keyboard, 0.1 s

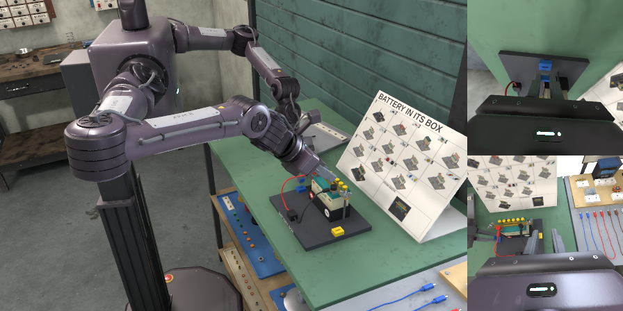R 175 548 779, 67 71 22, 32 0 -95, 26. L 154 744 1047, 14 90 -42, 94 1 34, 18. Base. Camera 814, -4 52 85, 100 8 0

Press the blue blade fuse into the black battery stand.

L> x18
